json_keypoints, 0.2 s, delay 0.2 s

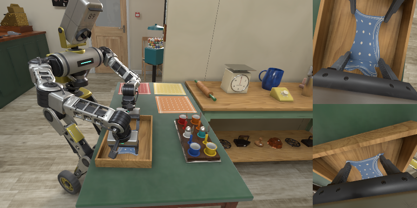R 559 -253 21, -16 30 -94, -89 -46 0, 85. L 491 -141 22, 17 -35 -92, -89 -45 0, 82. Base. Camera 907 -697 543, -38 80 -46, 89 45 4
{"right": {"points": [577.8, -289.5, 134.2, 605.6, -229.0, 21.4, 512.4, -277.1, 21.5]}, "left": {"points": [470.6, -100.0, 132.4, 445.5, -164.4, 21.8, 537.0, -118.6, 21.7]}, "base": [0.0, 0.0, 0.000]}

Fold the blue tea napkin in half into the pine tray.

{"right": {"points": [576.9, -289.9, 108.8, 602.8, -232.5, -6.0, 509.4, -280.7, -3.1]}, "left": {"points": [476.7, -103.7, 107.4, 449.4, -164.5, -4.8, 540.8, -117.6, -5.4]}, "base": [-0.2, -0.1, 0.000]}
